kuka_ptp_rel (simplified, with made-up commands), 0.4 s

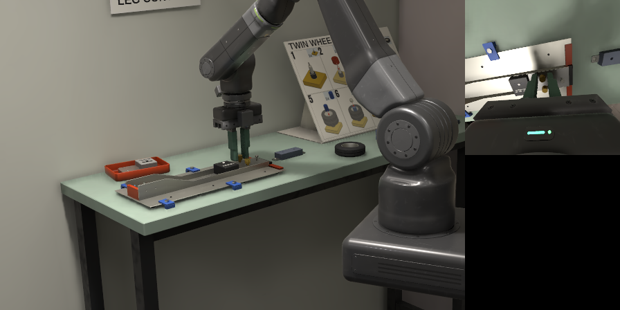R joints 13 42 86 0 52 -163, 534 -179 40, -1 0 -100, -51 -86 0, 19. Torso joints 441. Camera -296 1410 535, 45 -85 -27, -89 -46 -5

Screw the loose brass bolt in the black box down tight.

PTP_REL {A1 -0.07, A2 -0.17, A3 0.32, A4 -0.13, A5 -0.51, A6 -3.08}
GRIP(0.4)
